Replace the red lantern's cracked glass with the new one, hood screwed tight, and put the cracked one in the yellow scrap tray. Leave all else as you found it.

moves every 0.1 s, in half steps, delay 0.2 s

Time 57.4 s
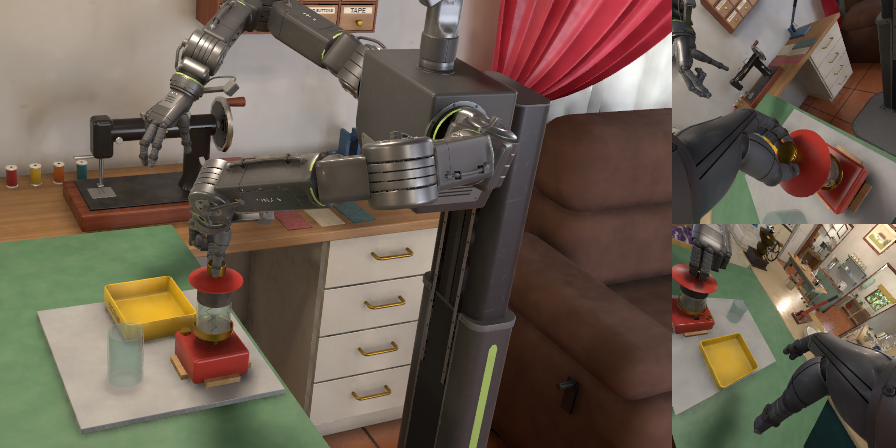C525 R439663651500600500440500420081t513489603i520589604m505590605r492534556l482533550e473609742 L469683585500600499535499406024t512479604i521442605m505442605r492466551l482467546e536612531

L502498501501408503500t502491498i498505499m500505499r500500498e485372562
L504498499502426501500t502490498r500499498l500499498e478392562
L506498500503442499500t502488497i499506498m499505498e492454529
L504500501503450499500t502486497m499507498
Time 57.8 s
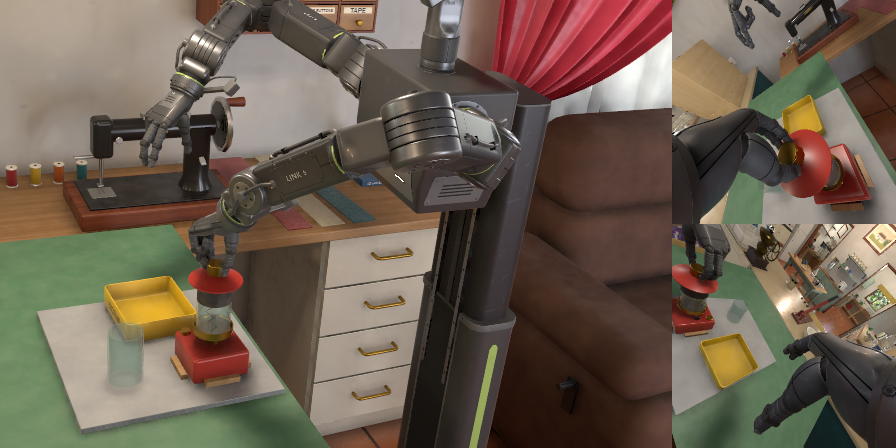C525 R439663651500600500440500420081t513489603i520589604m505590605r492534556l482533550e473609742 L469683585500600499580500440026t513480605i520441605m506442606r492466549l482467544e536594538

L503500499500452500500t503484496i499508498m500508497r500499499l500499499e516562459
L503498499499448502500t504479494i499509498m500510497e515572457
L504498499500428500500t505477493i498510497m500510496e500576468
L503498499500402500500t504478493r499499499
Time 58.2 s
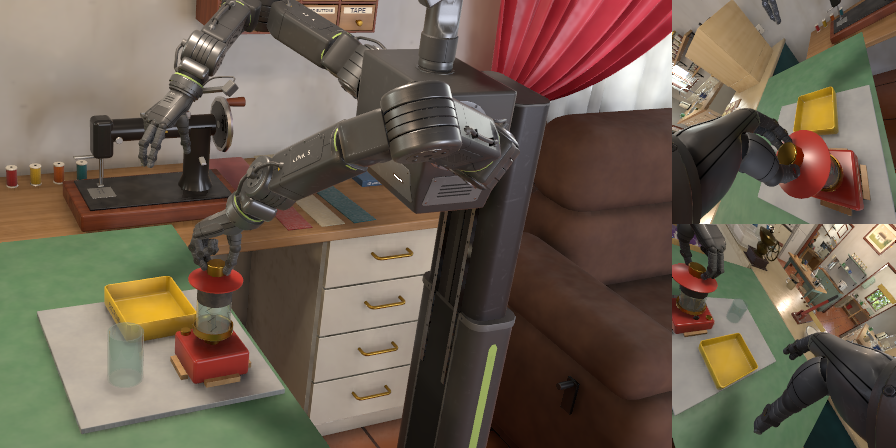C525 R439663651500600500440500420081t513489603i520589604m505590605r492534556l482533550e473609742 L469683585501600500594499466025t512480605i520442605m505443605r492465547l482465543e538600533

L503498499500382500500t504480494
L502498501499372502500e422506549
L501498503497370501500e404464583
L501498503498370499500e400426618
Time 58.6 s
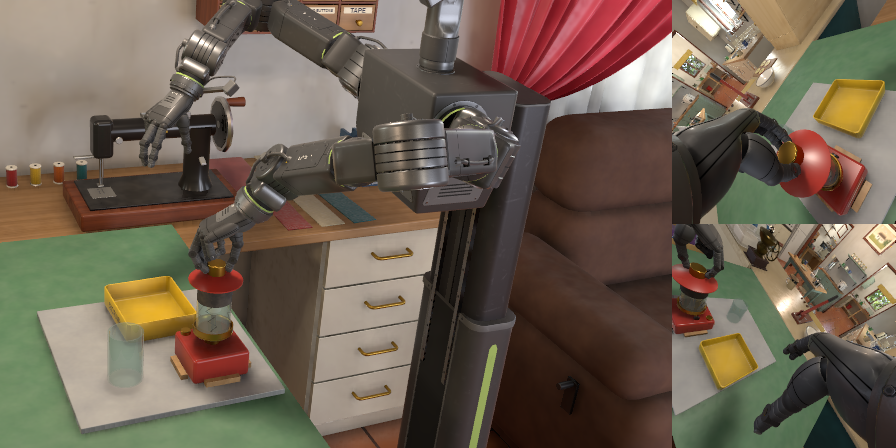C525 R439663651500600500440500420081t513489603i520589604m505590605r492534556l482533550e473609742 L470683585501600501596499527025t513479605i519442605m505443605r491464547l482465543e532607534

L504498501498370499500e409410642
L502498501496370499500e423420645
L502496501496370499500t504479493m500510497e438444637
L502498501496370499500e449466622
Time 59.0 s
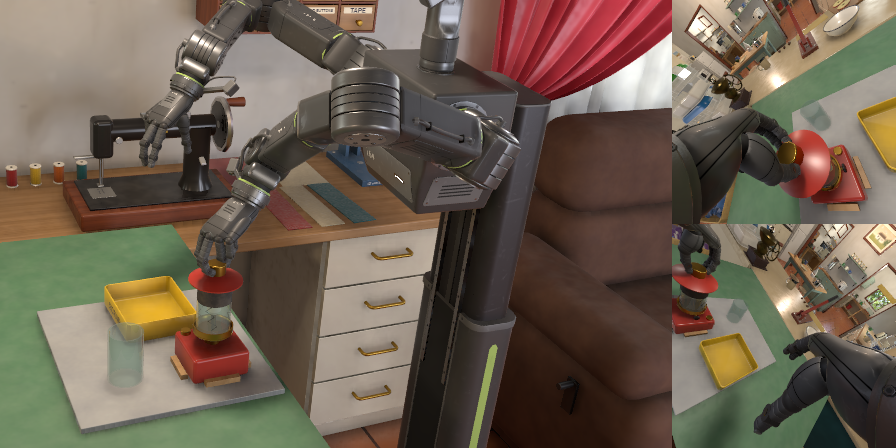C525 R439663651500600500440500420081t513489603i520589604m505590605r492534556l482533550e473609742 L470683585500600501550499587025t513480605i519442605m505443605r491464547l482465543e517594555

L503498499498370499500e459484606
L502496501500372500500e466502579
L502494501500404500500
L504492501e488506523
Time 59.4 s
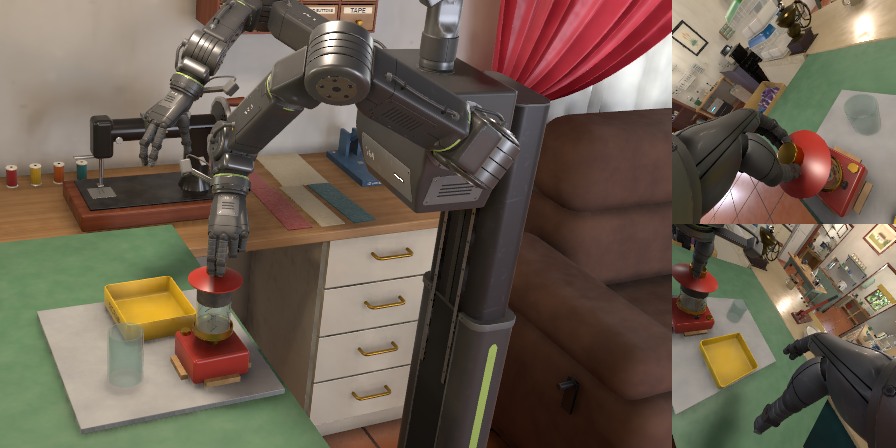C525 R438663652500600500440500420081t513489603i520589604m505590605r492534556l482533550e473609742 L469683585500600500475500597025t513480604i519442605m505443605r491464547l482465543e509590574

L504490499501482498500e495498513
L506488502
Lt501478494i499510498
L504494501t500480494m500508497
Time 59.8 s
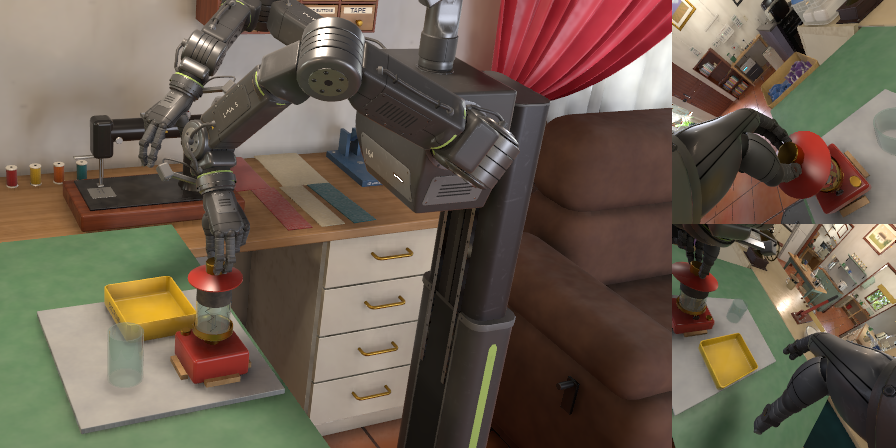C525 R439663651500600500440500420081t513489603i520589604m505590605r492534556l482533550e473609742 L469682585500600500454500589025t514480604i519442605m505443605r491464547l482465543e508590577

Lt499485496i500508499m500506498
Lt500486497
Lt500488497i499507498m500506498
Rt500502501i500496501m500498500 Lt501489497i499506498m500505498
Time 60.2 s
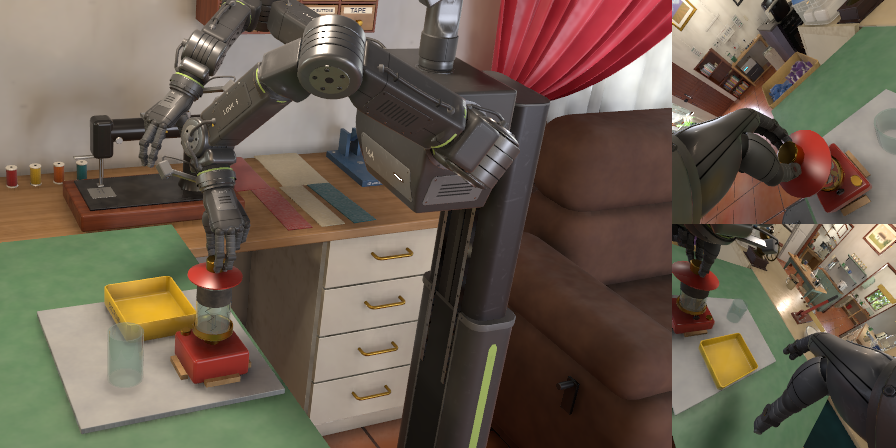C525 R438663651500600500440500420081t513489603i520589604m505590605r492534556l482533550e473609742 L469681585500600500454500589025t513480604i520441606m506442605r491464547l482465543e508589577

Rm500499500 L504482499500504500500t501490498i499505499
Rt500517504i500490503m500491501r500500498l501500499 L505460498500510500500t501489498e517470506
Rt500502501i500499500m500497500r500500499l501500500 L512442477500526500500t501484496i499508498m499507498e537450492
R505498498t500512502i500495501m500495500l500500499 L524434449500544500500t501481495i499509498m499508498e559438470
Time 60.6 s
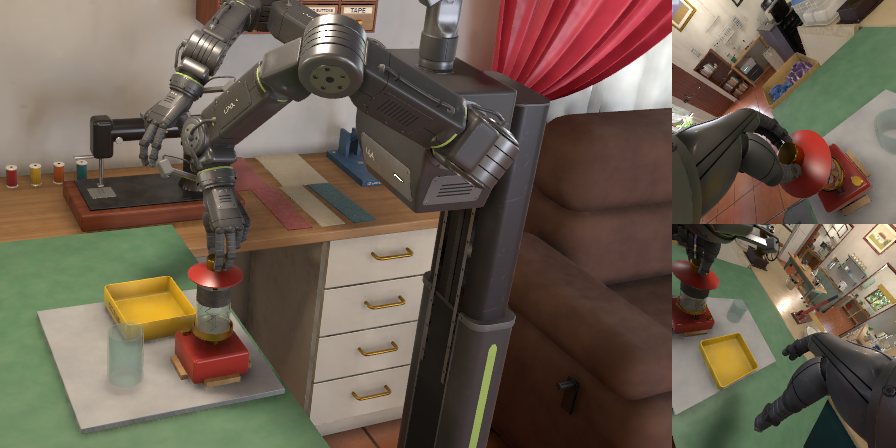C525 R438663651500600500440500420080t513493604i520584606m505587605r492534555l482533550e473609742 L469679585500600500456500590026t513480605i520441605m506443605r491464547l482465543e509587577

R512498483t500495499i500504499m500501500r500500501l500500501 L537446418500562500500t501480494i498510497m499509497e576440439
R522500461t500502500i500503499m500498500l500500501 L545466399500574500500t502479493e587448420
R534502431t500512501i500499500m500492500r500500498l500500499 L549486390500582500500t502480494e594464405
R545504407t501523501i499491502m500487500l501500498 L549496390500584500500t502481494e606496376
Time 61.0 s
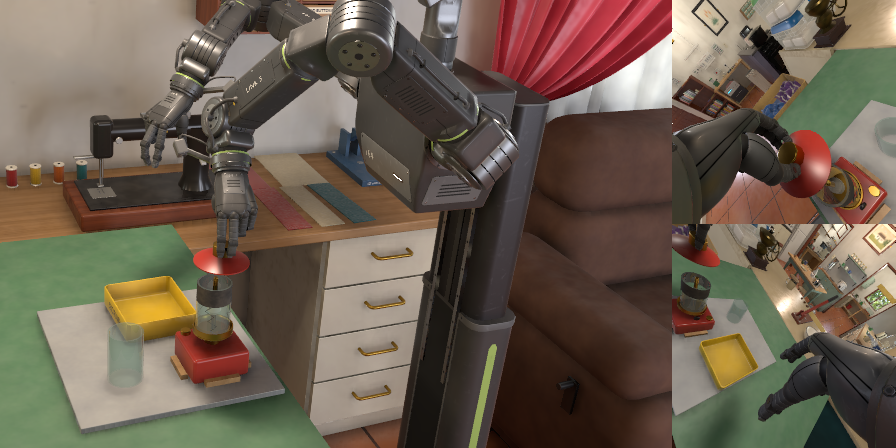C525 R440663649500600500440500420073t513498606i520583606m505584606r492534555l482533550e472608740 L474669574500600500487500599025t513479604i520442605m504443605r491464547l482465543e521577569

R552504391t500493498i500502499m500503499r500500501l501500500 L550500392500584500500e626536343
R557504384t500485498m500508500r500500502l500500501 L550500392500584500500e652578324
R561504379 L550500392498578499500e669608334
R563506380 L549498396497570501500t501482495m501509497e675624368
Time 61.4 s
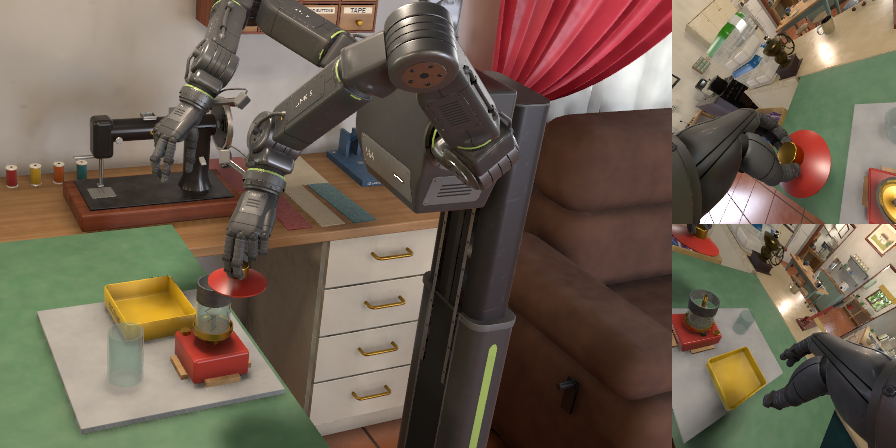C525 R447664632500600500440500420066t513502606i519580607m505581605r492534555l483533550e464602724 L482669555501600501537499593025t513479604i519441605m504443605r491464547l482465543e543580544

R563506380 L544500409497556501500e657620408
R559506383 L536500428499542502500e625602444
R557510384 L524500455498526499500
R554516387 Lt501483495i499509498m500508497
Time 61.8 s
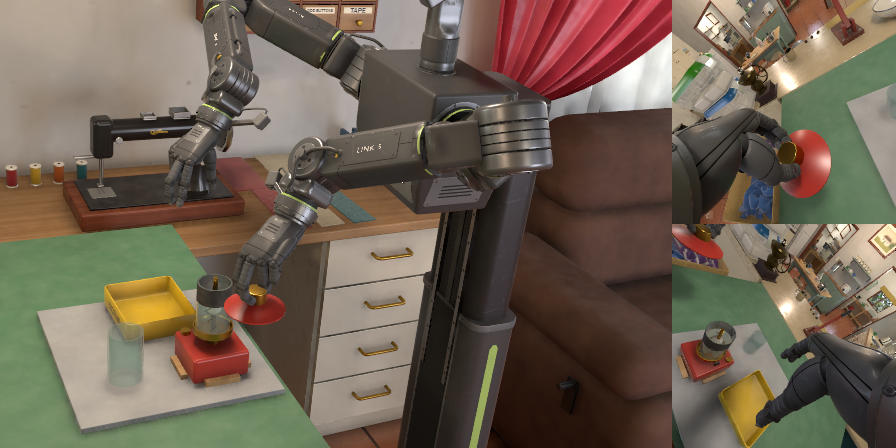C525 R458666611500600501440500420076t513494605i519581607m505584606r492534556l482533550e459598701 L490669539500600500568500573025t513479604i519442605m505443606r491464547l482465543e571600525

R551528395 L503498497498504499500
R545538407e507526388
R536544432e506532415
R525548458e506528441
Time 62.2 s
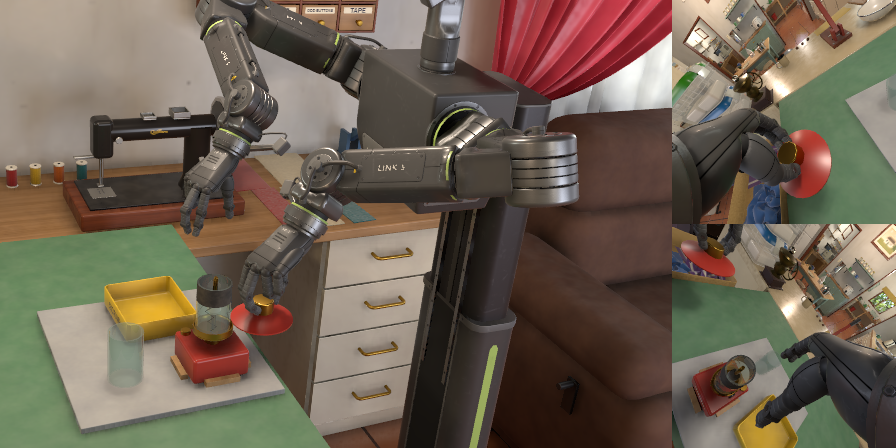C525 R467670591500600501440501420076t513494605i519581607m505584606r492534556l482533550e459600679 L491669536501600500573500569025t513479604i520441605m506443605r491464547l482465543e575604524

R513536481e500526468
R504520495e498516489
Re499506496
hold
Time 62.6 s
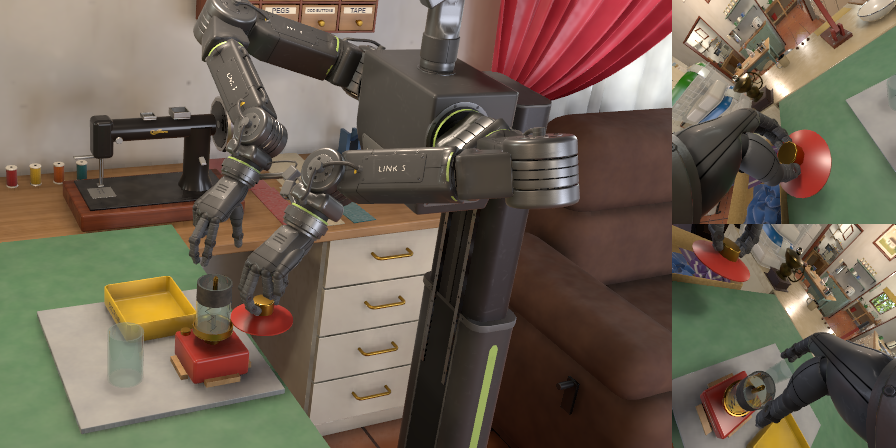C525 R470677585500600500440500420076t513494605i519581607m505584606r492534556l482533550e460604671 L491669536500600500572500569025t513479604i520441605m506443605r491464547l482465543e576604524

hold
hold
hold
R501498504
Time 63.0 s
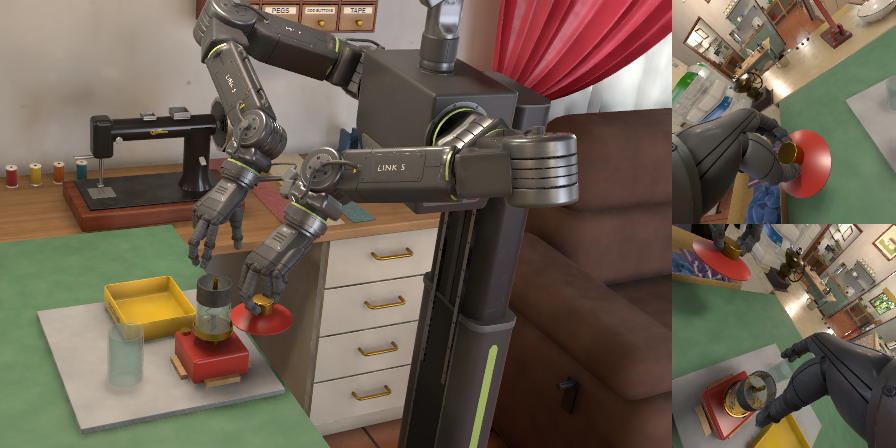C525 R470677585500600500440500420076t513494605i519581607m505584606r492534556l482533550e460604671 L491669536500600500572500569025t513479604i520441605m506443606r491464547l482465543e576604524

R500500506 L500496506
R500500506
L500496506
R501498504
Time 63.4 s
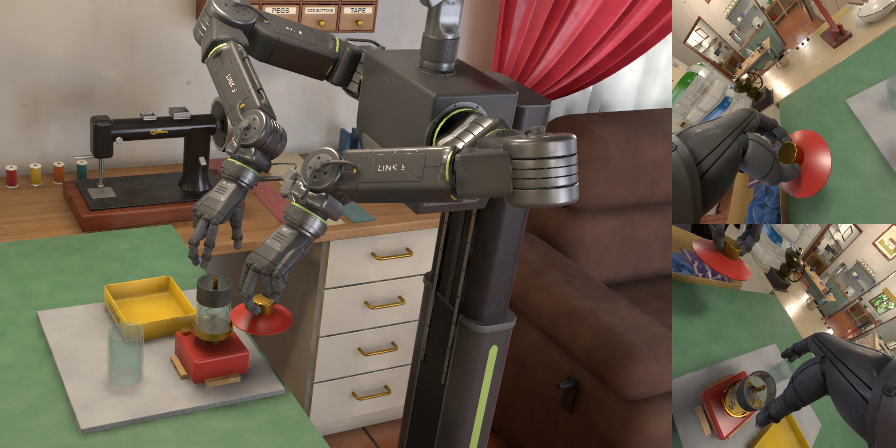C525 R470677585500600500440500420076t513494605i519581607m505584606r492534556l482533550e460604671 L491669536500600500572500569025t513479604i520441605m506443606r491464547l482465543e575604524

hold
hold
R497516503
R495534502
R495554502
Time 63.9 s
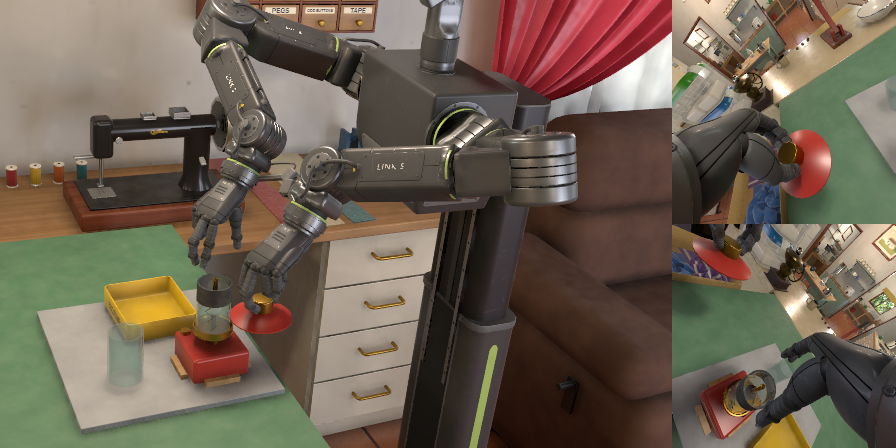C525 R470677586500600500440500420076t513494605i519582607m505584606r492534556l482533550e460605671 L491669536500600500572500569025t513479604i520441605m506443606r491464547l482465543e575604524

R495562502
R499562504
R501556504
R501544503
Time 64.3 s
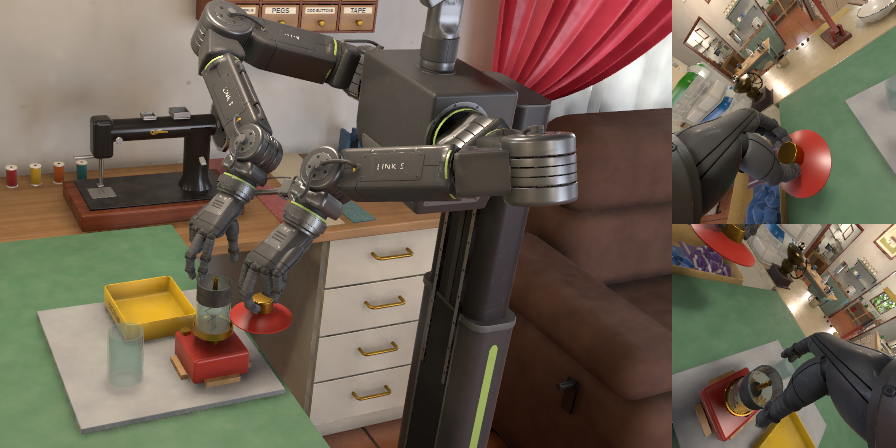C525 R468686585500600500440500420077t513494605i519582607m505584606r492534556l482533550e458612669 L490669536500600500572500569025t513479604i520441605m506443606r491464547l482465543e575604524

R501532503
R501518503
hold
hold
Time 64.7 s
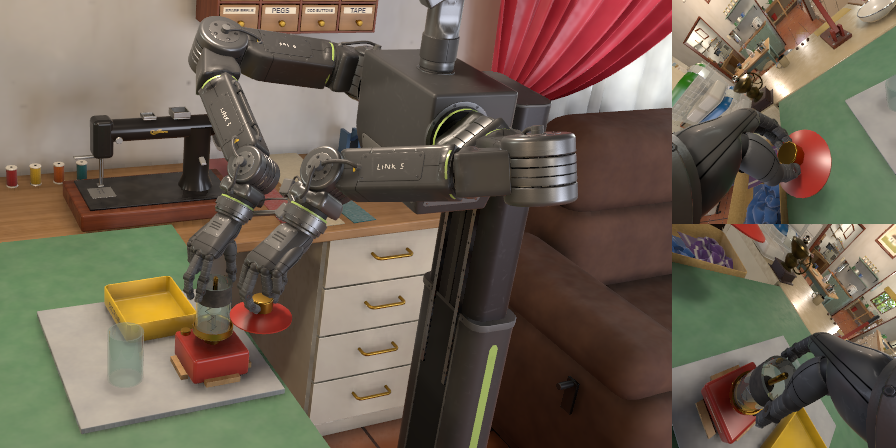C525 R468694585500600500440500420077t513494605i520582606m505584606r492534556l482533550e458617668 L491669536500600500572500569025t513479604i520441605m506443605r491464547l482465543e575604524

hold
Rt500502500m500498500
Rt500508500i500497499m500493500
Rt500511500i500493499m500489500
Rt500510500m500489500
Rt500503499i501492499m500495499
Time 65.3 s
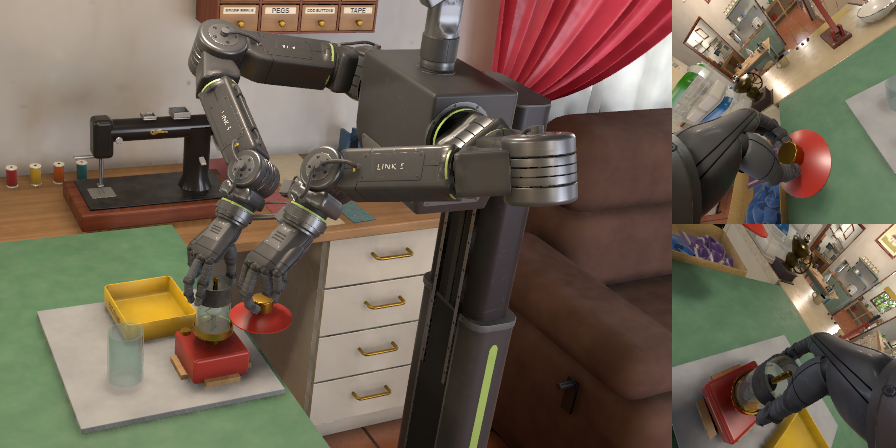C525 R469694585500600500440500420069t513499605i519580607m505580606r492534556l482533550e458617668 L491669536500600500572500569025t513479604i520441605m506443606r491464547l482465543e575604524

Rt500503500i500497500m500496500
Rt500499500i500496500m500498500
Rt500510500i500497500m500495500r500500499l500500499
Rt501519499i500492500m500491499r500500497l501500498
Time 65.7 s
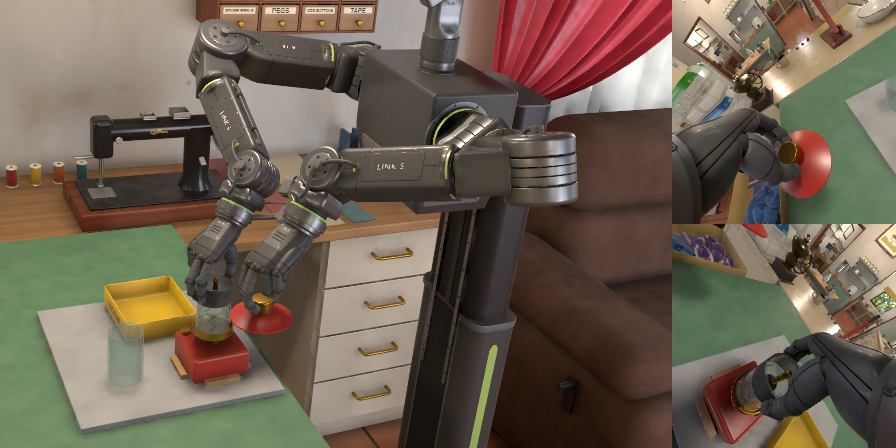C525 R468694585500600500440500420054t513505605i520572605m505571605r492534555l482533550e458617668 L491669536500600500572500569025t513479604i520441605m506443606r491464547l482465543e575604524

Rt501527496i499489499m500488497
Rt501524496l501500498
R501492503i499489499m500488497r500500498l501500498
R501482503t501519497i499491499m500490498r500500498
R501464503t501514499i499494500m500492499r500500498l500500498
R501446504t500510499i499496500m500494499r500500498l500500498
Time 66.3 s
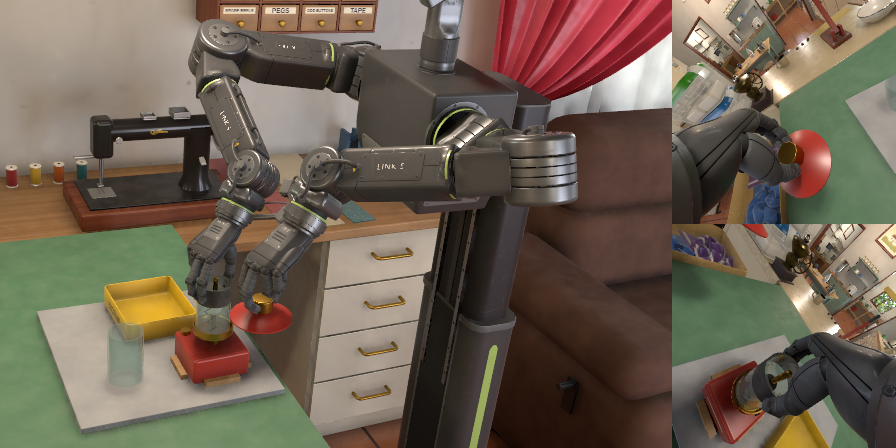C525 R469694585500600500440500420051t513508604i520571605m505570605r492534552l483533547e458616668 L491669536500600500572500569025t513479604i520441605m506443605r491464547l482465543e575604524

R501420503t500508500i500497500m500496499r500500498
R501398504t500506500i500498500m500496500r500501498l500501498
R496384511t500505500m500497500l500501499
R484382522t500507500i500497500m500496500r499502500l500501500e510430546
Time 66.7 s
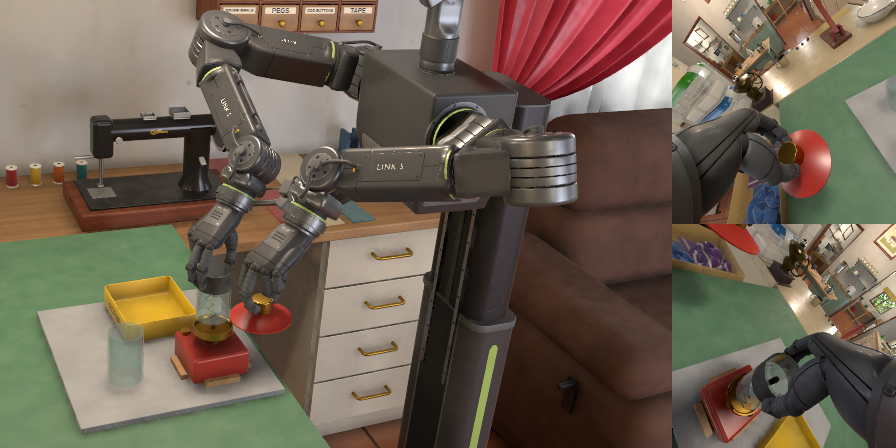C525 R468684585500600500440500420052t513506604i520572605m505571605r492533550l482533545e458609671 L490669536500600500572500569025t513479604i520441605m506443606r491464547l482465543e575604524

R461402546t500511500i499495500m500494499r499501500l500501500
R440428570t500512499i499494500r500501499l500501499
R423462590t500513499m500493499
R413482599i500494500r500501498e492506609
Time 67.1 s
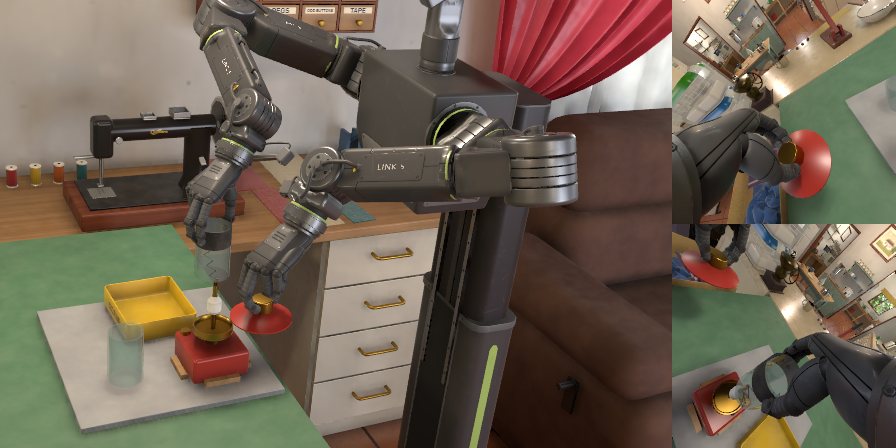C525 R464666590499600500440499420052t513507605i520572605m505571605r491535549l482534545e459600682 L491669536500600500572500569025t513479604i520441605m506443606r491464547l482465543e575604524

R410500600e495514606
R414512597t500511499l500500499e500520599
R423540588i499495500m500494499e498534580
R436568575t501510500e496546562
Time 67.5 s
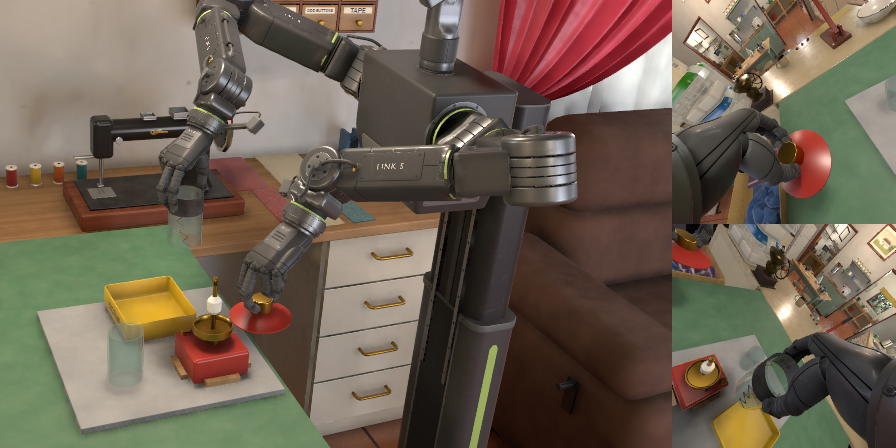C525 R449663606500600499440499420052t513507604i520572605m505571605r492536547l482535543e458601701 L490669536500600500572500569025t513479604i520441605m506443606r491464547l482465543e575604524

R456598553t501509500i499496500m500495499e490558530
R474616531e485564506
R491618514t500510500l500500501e484564490
R500610506t500513499i500494500m500494499
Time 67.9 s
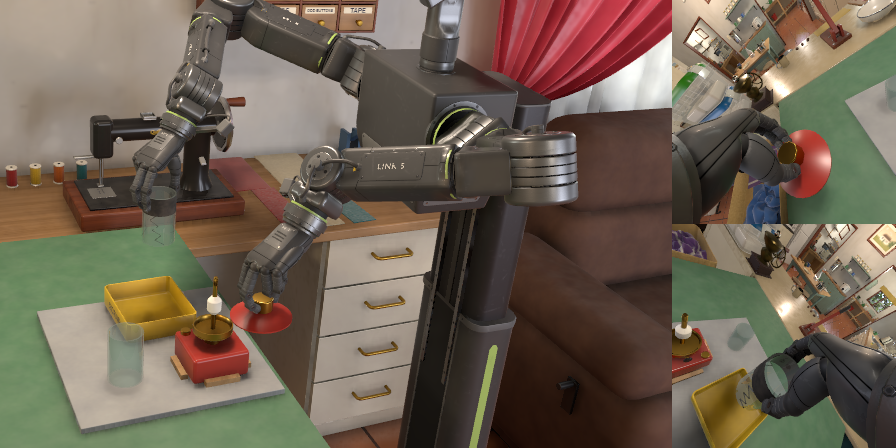C525 R439675618500600500440500420052t513506605i520572605m505570605r492536547l482535543e456610709 L491669536500600500572500569025t513479604i520441605m506443606r491464547l482465543e575604524

R504592501t500514499m500493499
R504572501t500515499i500493500
R504542501l500500499
Rt500514499
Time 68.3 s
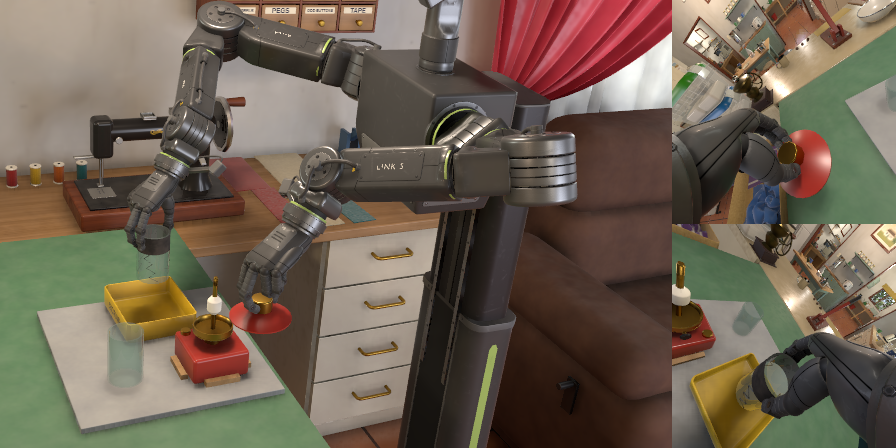C525 R438694619500600500440500420052t513507605i520571605m505570605r492536547l481535543e454621707 L490669536500600500572500569025t513479604i520441605m506443606r491464547l482465543e575604524

Rt501513499i499494500
hold
hold
R501516503t500512499
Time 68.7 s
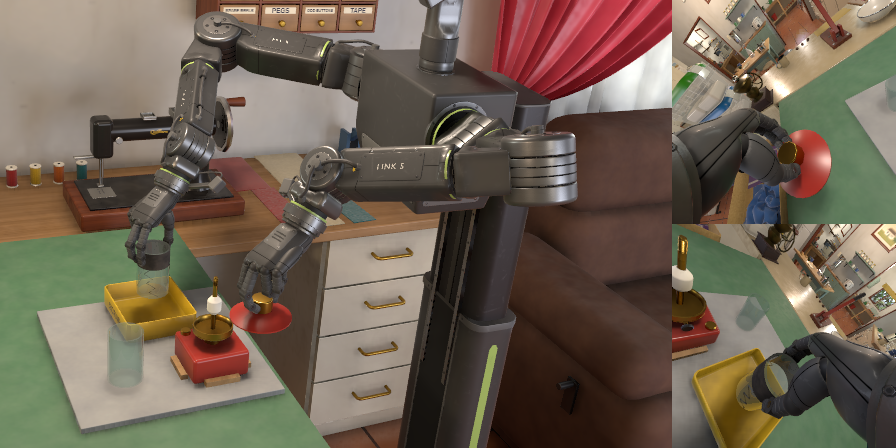C525 R438698619500600500440500420052t513507605i520571606m505570605r492536547l481535543e454622707 L490669536500600500572500569025t513479604i520441605m506443606r491464547l482465543e575604524

R501534503
R501552503
R501554503e498530487
R501548503
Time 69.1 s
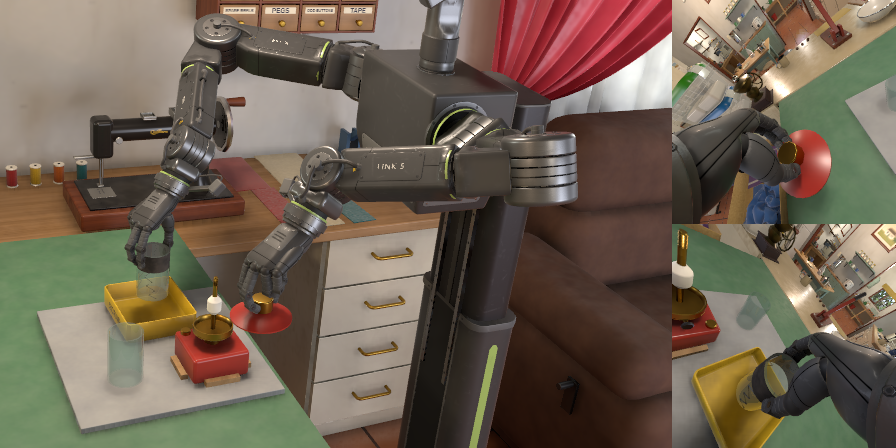C525 R438701619500600500440500420052t513507605i520571606m505570605r492536547l481535543e454626706 L491669536500600500572500569025t513479604i520441605m506443605r491464547l482465543e575604524

R504538501
R504526501i499495499m501494499
R504516501
R501508503t500512499
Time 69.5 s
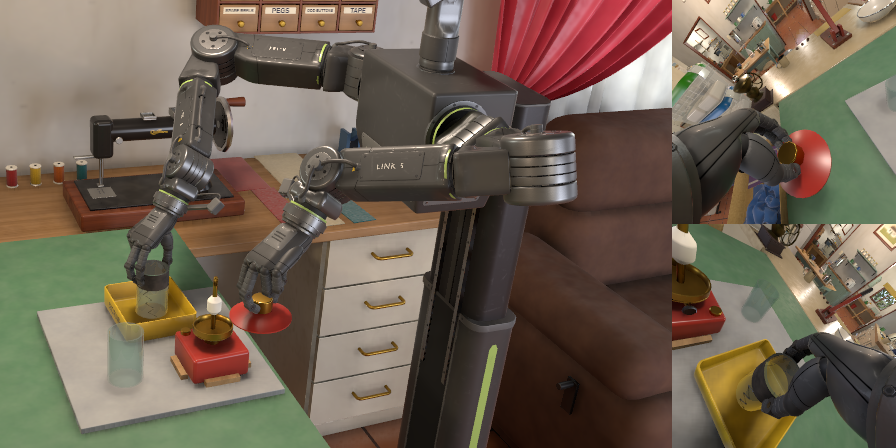C525 R438710619500600500440500420052t513507604i520571606m505570605r492536547l481535543e454630704 L490669536500600500572500569025t513479604i520441605m506443606r491464547l482465543e575604524

Rt500511499i500496500m500495499
Rt500509499
Rt500508500i500497501m500496500l501500501
Rt500507500i499498500r500500501
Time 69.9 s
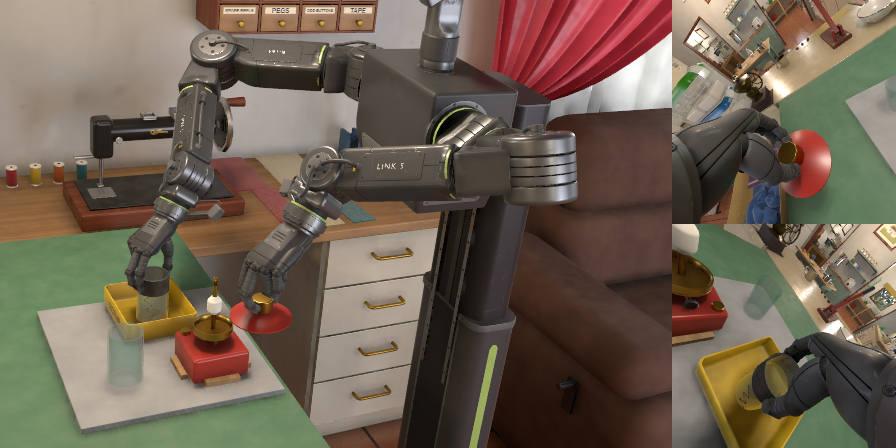C525 R438711619500600500440500420052t513506604i520572605m505571605r492536547l481535543e454631704 L491669536500600500572500569025t513479604i520441605m506443606r491464547l482465543e575604524

Rt500505500m500498500
Rt500502500i500499500m500499500l499500500
Rt500499500i501500500m500500499r500500499l499500499
Rt500499500i500501500m500501500
Rt500498500i500502500m500502500
Rt500498500i500503500m500503500
Rt500495500i500506500m500506500r500500501l501500501
Rt500490500i500510500m500511500r500498503l501498502 Lt500483496i499509498m499509497
Ri500509500m500510500r500498505l501499504
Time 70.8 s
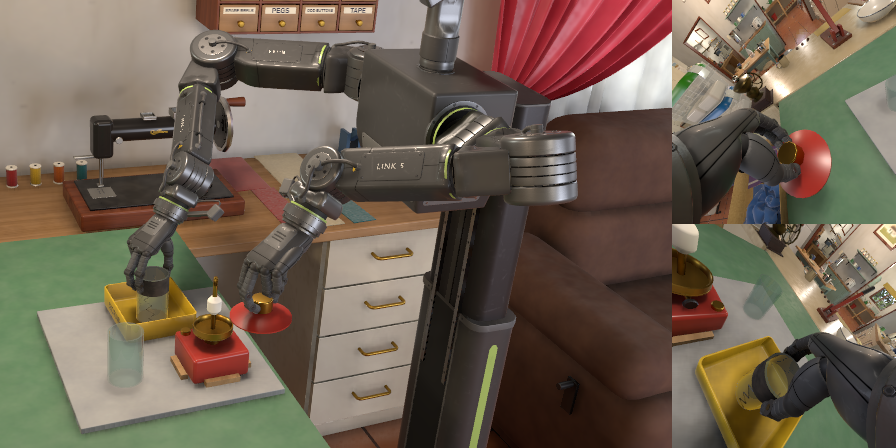C525 R438712619500600500440500420060t513503604i520576605m505575605r492536547l481535543e454631704 L490669536500600500572500569025t513479604i520441605m506443606r491464547l482465543e575604524

Rr500499503
Rr500500502l501500505
Rr500500502 Lt501485496i499508498m500508497
Lt501486496i499507498
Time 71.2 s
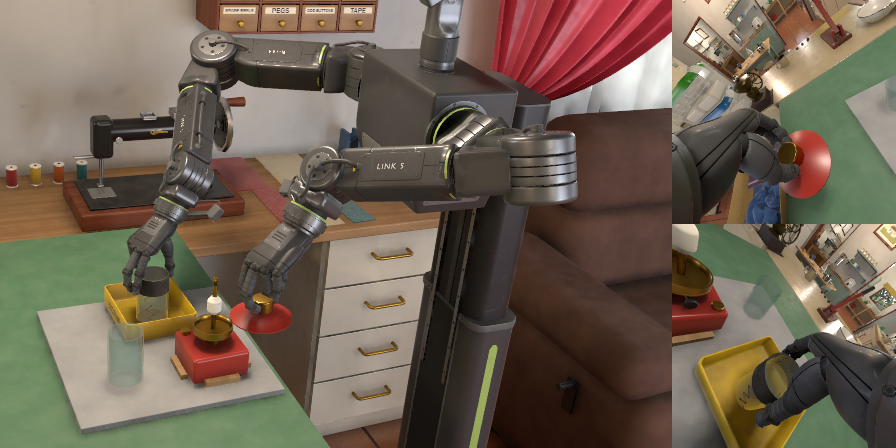C525 R438712619500600500440500420078t513494604i520585605m505584605r492534551l482533547e454631704 L490669536500600500572500569025t512480605i520442605m505443606r491464547l482465543e575604524

Rr500500502 Lm500507497
R501494503r500500502l500500501 Lt502487497
R501488503 Lt502484496m500507497
R502478501r500500502 Lt502481495i499509498m500509497
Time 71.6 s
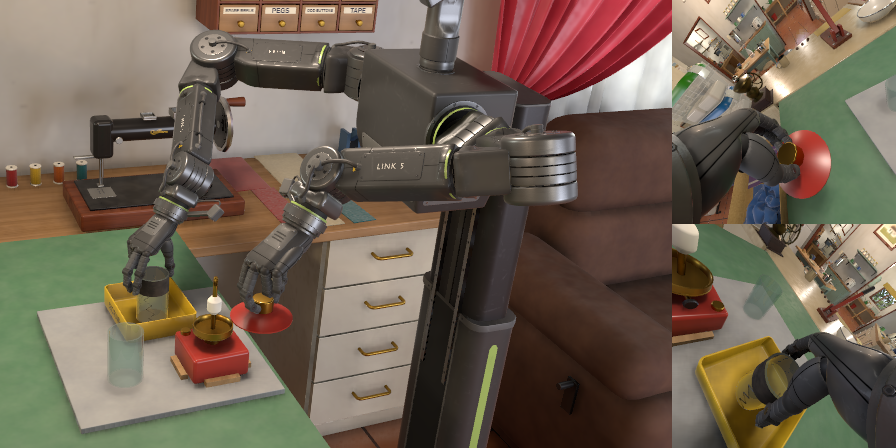C525 R438711619500600500440500420078t513494604i520585605m505584605r492534554l482533549e454631704 L490669536500600500572500569025t512480605i520442605m505443605r491464547l482465543e575604524

R502460501 Lt502479494i499510498
R502444494 Lm500510497
R501434466500506500500 Lt502480494i499510497
R500438432500512500500e494466437 Lt502482495m500509497
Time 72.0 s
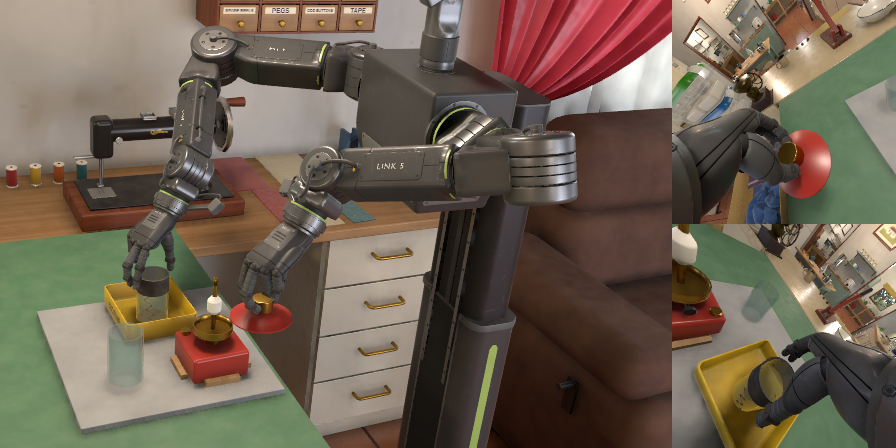C525 R438706618500600500440500420078t513494604i520585605m505584605r492534555l482533550e454628705 L490669536500600500572500569025t512479605i520442605m505443605r491464547l482465543e575604524

R498460396500518500500e494484394 Lt501484496i499509498m500508497
R495482373500520500500e500500371 Lt501485496i498508498
R494500363500522500500e510518362 Li498507498m500507497
R496506363500522500500e521526359 Lt501486496
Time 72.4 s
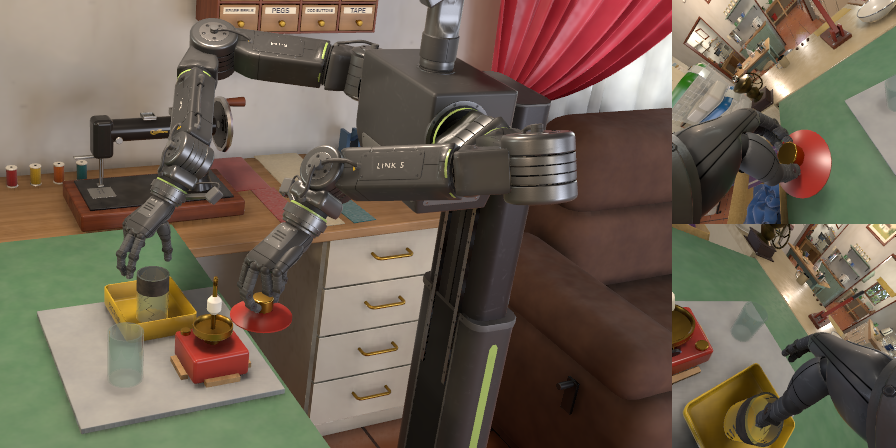C525 R437698603500600500433500425078t513494604i520585605m505584605r492534555l482533550e453624690 L491669536500600499572500569025t512480605i521442605m505443605r491464547l482465543e575603524

R496508372497522501500e532530363
R498508383497518501500 Lt502484496i499508498
R498506402497514501500 Lt502480495i499510498m500509497
R499504423499510502500 Lt503477493i499511497m500510496
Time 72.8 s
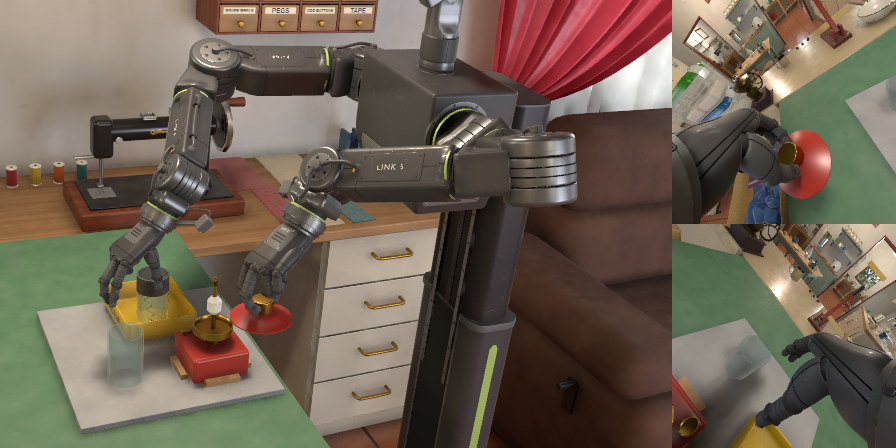C525 R436699580501600501425501434078t513494604i520585605m505584605r492534556l482533550e457628667 L491669536500600500572500569025t512480604i520442605m505443605r491464547l482465543e575604524

R499502455 Lt502477493
Lt502479494
R501500498 Lt502481495i498510498m500509497
R501500503497500501500 Lt502482495i498509498m500508497
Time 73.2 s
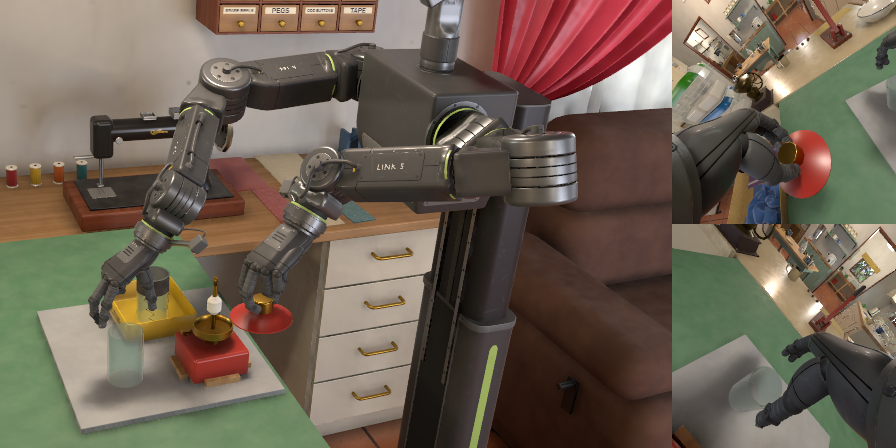C525 R436700569501600501422501438078t513494604i520585605m505584605r492534556l482533550e462631656 L491669536500600500572500569024t512480605i520442605m505443605r491464547l482465543e575603524

Lt502483496
R501502503 Lt502485496i499508498m500507498
R500516506 Lt501486497i499507498m500506498
R501534511 Lt501487497
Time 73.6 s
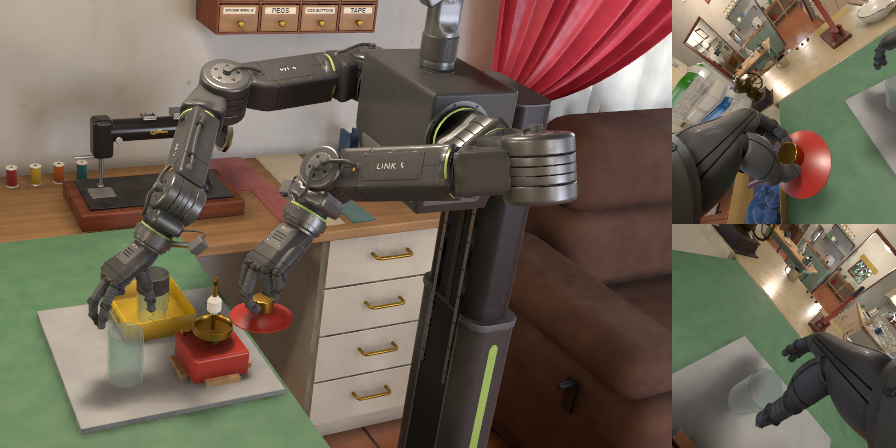C525 R435700569500600500422500438078t513494604i520585605m505584605r492534556l482533550e462632656 L491669536500600500572500569025t513480605i520442605m505443605r491464547l482465543e575603524

R501550511
R499554508
R501548504
R501536503 Lt501485496
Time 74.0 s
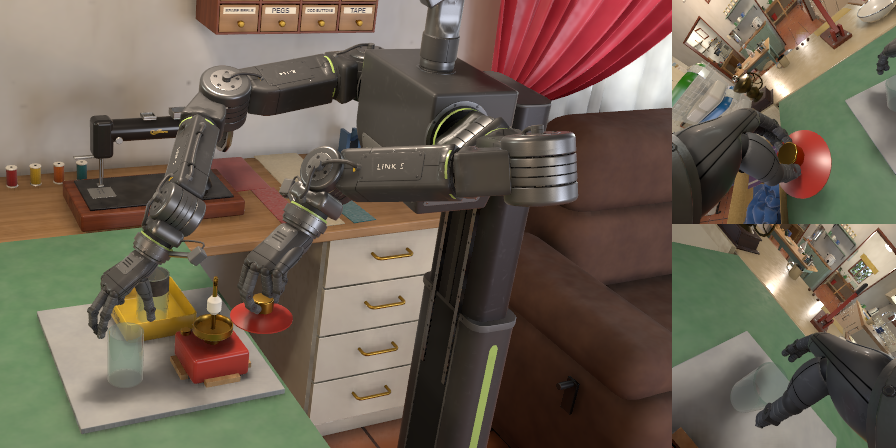C525 R435708570500600500422500438078t513494604i520585605m505584605r492534556l482533550e463636656 L491669536500600500572500569025t513480605i520442605m505443605r491464547l482465543e575603524

R501520503
hold
Lt501484496i499508498m500507498
Lt501483495i499509497m500508497
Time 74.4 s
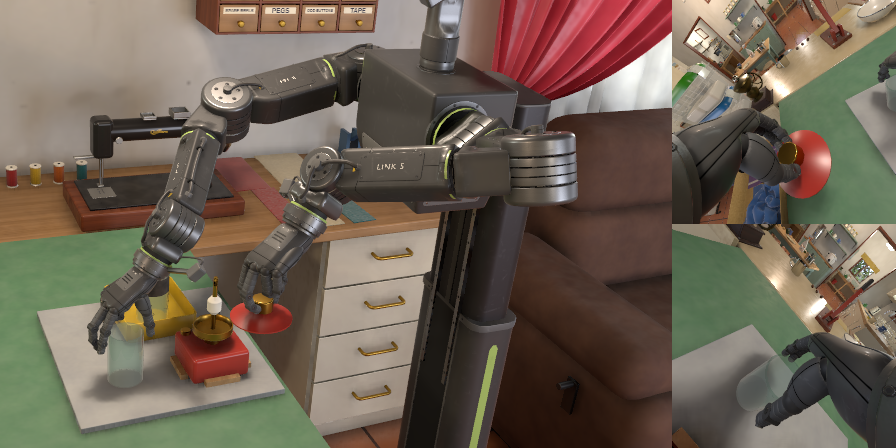C525 R435713570500600500422500438078t513494604i520585605m505584605r492534556l482533550e464640655 L491669536500600500572500569025t513480605i520442605m505443605r491464547l482465543e575603524

hold
Rt500504500i500497500m500497500
Rt500509500i500491500m500492500 Lt502481495i499510498m500509497
Rt500512500i500488500m500488500 Lt502479493i499511497m500510496
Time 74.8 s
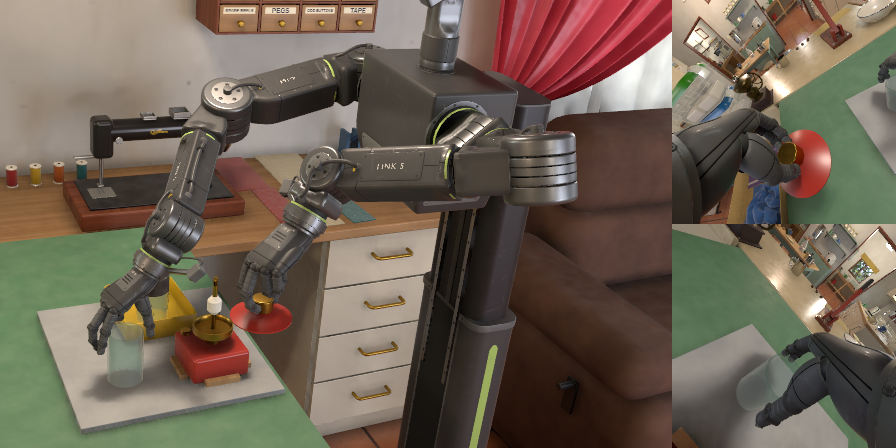C525 R435713570500600500422500438077t513495604i520584605m505584605r492534556l482533550e464640655 L491669536500600500572500569025t512480605i520442605m505443605r491464547l482465543e575603524

Rt500506500i500496500m500496500 Lt502478493
Rt500508500i500497500m500496500r500500499l500500499 Li498511497
Rt500517499i499493500m500492499r500500497l500500498 Lt502480494
Rt501525497i499487499m500487498
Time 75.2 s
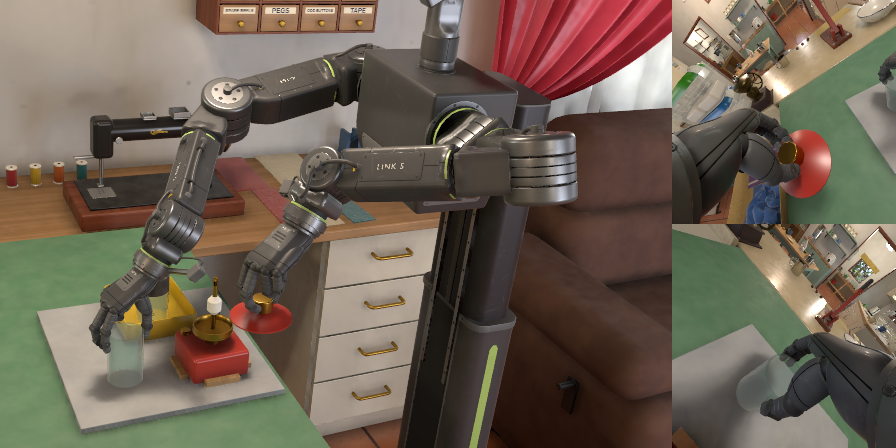C525 R435713570500600500422500438058t513504604i520575606m505575605r492534555l482533550e464640655 L491669536500600500572500569024t512479604i521442605m505443605r491464547l482465543e575603524

Rt501523496i499488499l501500498 Lt502481494i498510497m500509497
R503496503t502524496i499486499m500487498r500500498l501501498
R503490503t502520497i499489499m500489498r500500498 Lt502482495m500508497
R501480504t502516498i499491500m500491499r500500498l500500498
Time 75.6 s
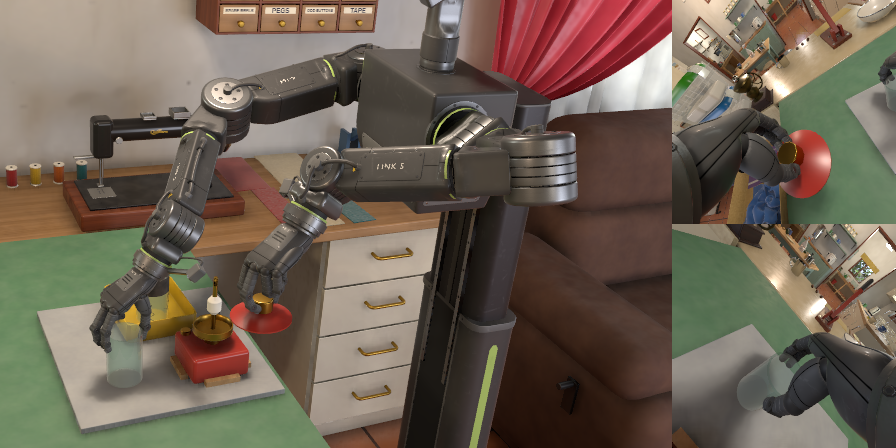C525 R435713570500600500422500438051t512509604i520573605m505572605r492534552l482533547e464640655 L491669536500600500572500569025t512480604i520442605m505443605r491464547l482465543e575603524

R501462504t501512499i499493500m500494500r500500498l500500498
R501444503t501509500i499495500m500495500r500500498
R501418503t500507500i500496500m500496500r500500498l500500498
R503396503t500505500m500497500r500501499l500501499 Lt501481494
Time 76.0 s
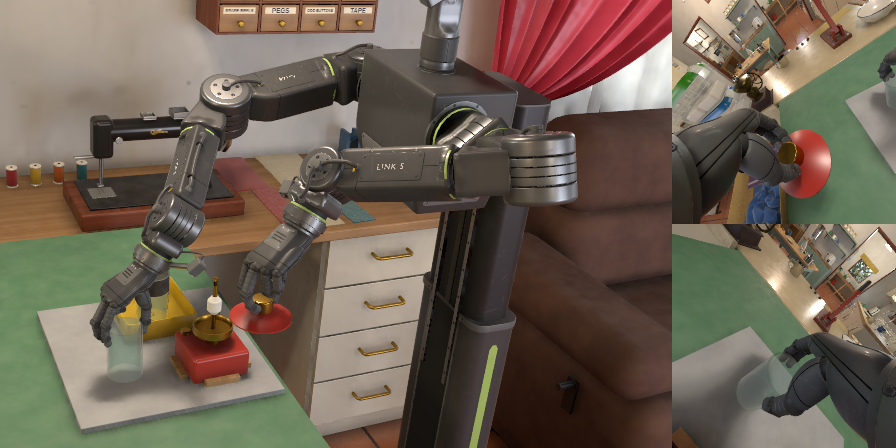C525 R435707570500600500422500438052t513508605i520573605m505572605r492534550l482534545e463637656 L491669536500600500572500569025t512480604i520442605m505443605r491464547l482465543e575603524

R503376503500496500500t500510499i500495500m500496499e488430515 Le497498501
R504368506500492500500t501516499i499492500m500493499e490426518
R512364508500488500500t501521497i499489499m500490498r499501499l500500499e492424523 Lt502479494i499511497m500509497
R523368514500484500500t501519498i499490500m500491499e492432529
